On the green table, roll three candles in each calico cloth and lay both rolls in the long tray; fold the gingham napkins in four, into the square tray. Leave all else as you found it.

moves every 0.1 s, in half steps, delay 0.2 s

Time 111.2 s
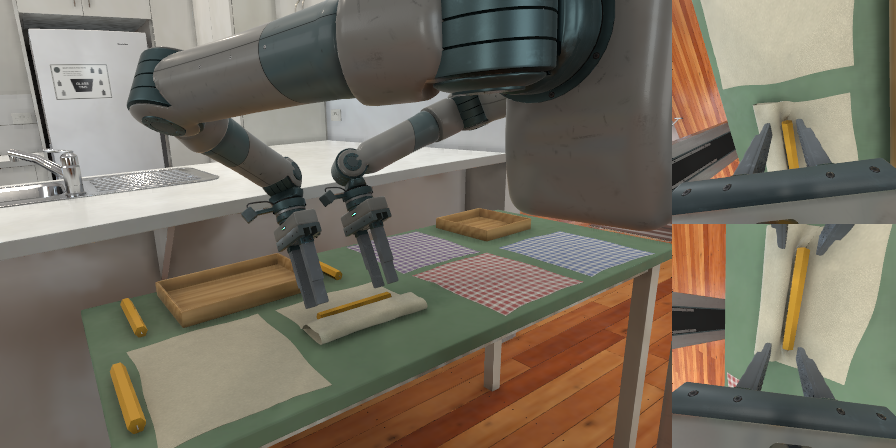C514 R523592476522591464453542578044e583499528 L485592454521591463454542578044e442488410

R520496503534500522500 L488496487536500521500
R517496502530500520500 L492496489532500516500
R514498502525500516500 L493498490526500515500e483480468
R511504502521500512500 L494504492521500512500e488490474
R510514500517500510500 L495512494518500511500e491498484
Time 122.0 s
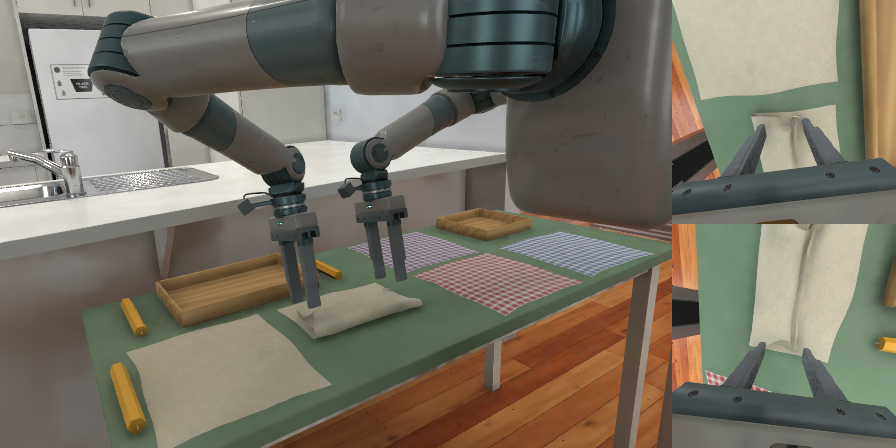C514 R525590481511598481449522584065e586492531 L481591454511598481449521583065e438480403

hold
R501496494 L506496498503500500500
hold
hold
L502498499
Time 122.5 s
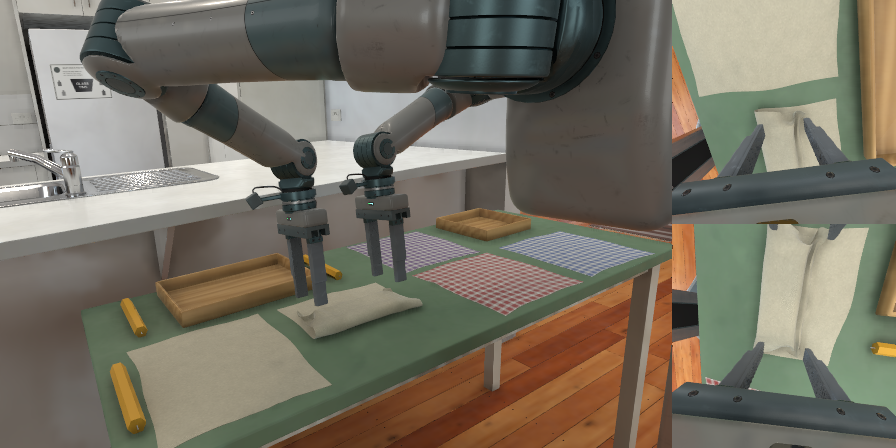C514 R523588478507599488449514585070e583488530 L483588453507599488449514585070e437477401

hold
R498502491504500502518 L509502498502500503518
R493508480512500506500 L522508499510500507500
R488516467517500510531 L535516496516500511531
R485524459520500513500 L544524495518502511500
R488528464517502510500 L539526496517502510500
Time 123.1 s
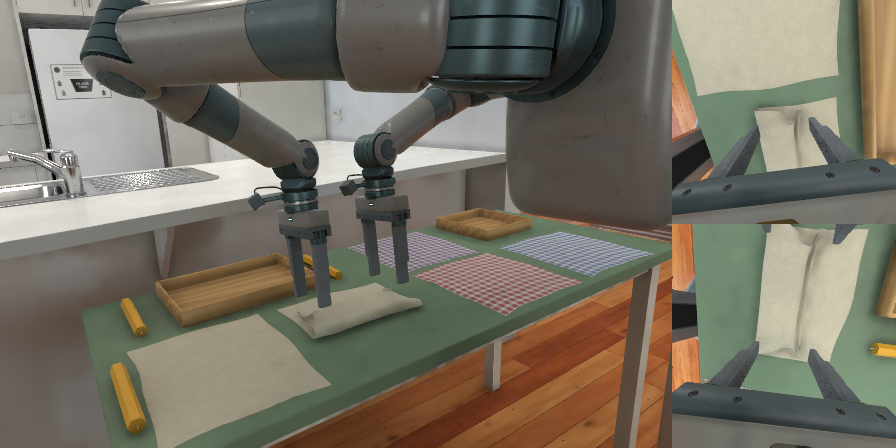C514 R523589477506599490449512585088e582488529 L484589453506599490448512585088e437477402

R495528476510500507500 L526528495
R499528488505500504500 L513526498
R502526496 L506526498
R500524497 L504524499
R502520499 L503520498
